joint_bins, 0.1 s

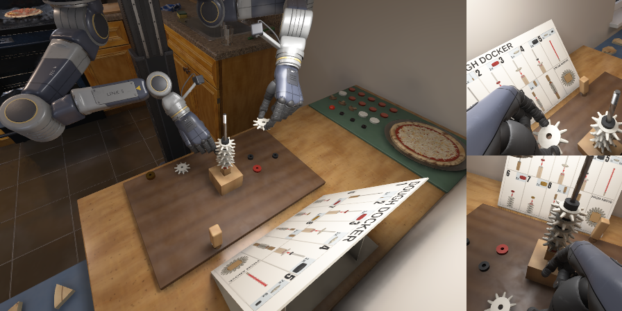R joints 39 63 -103 117 23 -69 100, 430 -7 109, 2 41 -91, 100 -6 0, 30, tips 15 15 124, 15 76 126, 7 43 74, -10 40 65, -22 39 59. L joints 46 97 -90 90 99 -48 32, 556 90 254, -12 -36 -92, -95 32 0, 18, tips 15 -22 125, 15 -65 126, 7 -45 63, -10 -42 56, -22 -42 51. Torso joints 585. Base. Camera 878 -225 584, -57 39 -72, 55 84 2

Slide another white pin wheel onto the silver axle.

115 120 127 122 118 122 137 71 128 128 128 128 128 128 128 128 128 128 128 128 128 128 128 123 133 135 129 126 121 139 7 128 128 128 128 128 128 128 128 128 128 128 128 128 128 128 128 128 128 128
